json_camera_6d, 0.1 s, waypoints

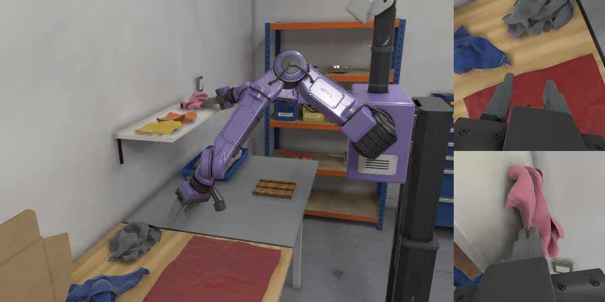R -90 -223 1793, -85 15 51, -28 -94 -18, 2. L -137 186 1158, -48 72 49, 70 -2 71, 45. Base. Camera 732, -3 -95 -32
{"right": {"position": [-0.090, -0.223, 1.793], "rotation": [-0.455, 0.293, -0.841, -0.277, -0.944, -0.179], "gripper": 0.002}, "left": {"position": [-0.137, 0.186, 1.158], "rotation": [-0.520, -0.691, 0.502, 0.704, -0.015, 0.710], "gripper": 0.045}, "base": [0.000, 0.000, 0.000]}

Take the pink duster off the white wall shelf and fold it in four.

{"right": {"position": [-0.084, -0.259, 1.779], "rotation": [-0.452, 0.295, -0.842, -0.278, -0.943, -0.181], "gripper": 0.000}, "left": {"position": [-0.138, 0.187, 1.158], "rotation": [-0.522, -0.691, 0.500, 0.702, -0.016, 0.712], "gripper": 0.045}, "base": [0.001, 0.000, 0.000]}
